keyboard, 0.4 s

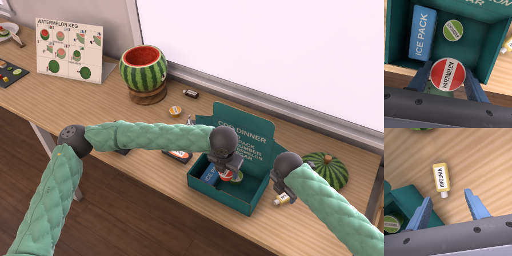R 283 1004 631, 14 98 16, 57 6 -82, 60. L 79 941 684, 9 98 16, 85 1 -52, 57. Base. Camera 1095, -3 72 69, 100 5 0

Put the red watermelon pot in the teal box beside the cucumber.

L> d6 f27 w9 e1 x3
